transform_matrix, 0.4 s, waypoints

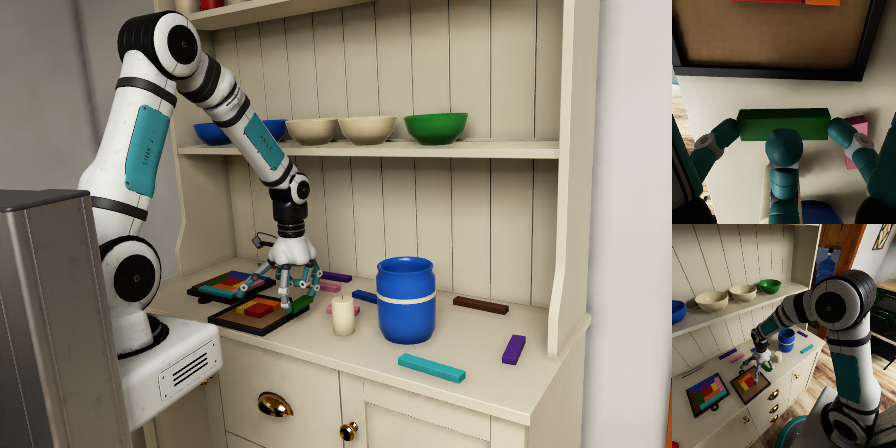R 513 -24 56, 1 5 -100, 52 -85 -4, 108, tips 0 -119 127, 111 -37 130, 27 36 147, 13 -17 93, -43 -14 147. Base. Camera -454 -653 489, 86 46 -23, 45 -89 -6
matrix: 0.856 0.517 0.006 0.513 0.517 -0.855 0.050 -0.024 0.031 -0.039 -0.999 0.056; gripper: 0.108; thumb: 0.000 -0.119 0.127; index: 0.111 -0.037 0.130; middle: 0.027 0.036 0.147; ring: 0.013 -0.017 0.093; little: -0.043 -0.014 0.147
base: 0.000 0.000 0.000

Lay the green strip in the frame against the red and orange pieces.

matrix: 0.875 0.484 0.007 0.521 0.483 -0.874 0.054 0.046 0.032 -0.044 -0.999 0.051; gripper: 0.093; thumb: 0.000 -0.119 0.128; index: 0.111 -0.038 0.130; middle: 0.022 0.032 0.145; little: -0.038 -0.011 0.146
